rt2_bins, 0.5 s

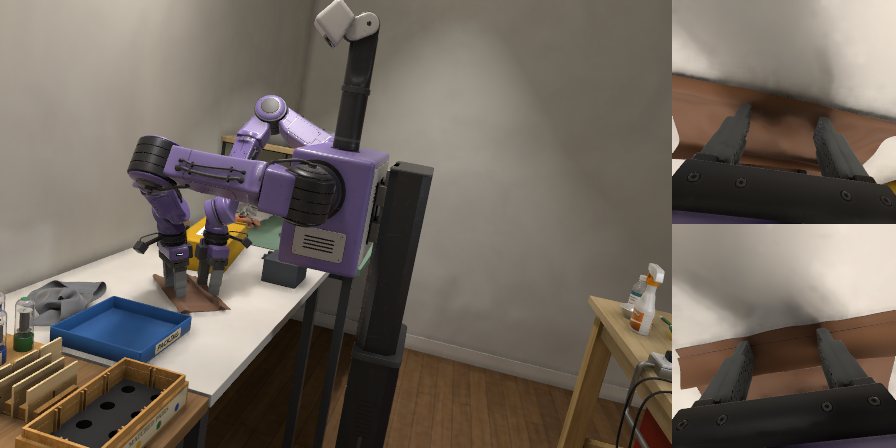R 377 -97 21, 3 4 -100, -73 69 0, 69. L 439 -31 23, -11 -11 -99, 73 -69 -1, 69. Base. Camera -146 1205 554, 15 -96 -22, -97 -19 17

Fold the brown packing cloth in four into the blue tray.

0 128 128 126 128 128 128 67 131 131 126 131 125 128 67 128 128 128
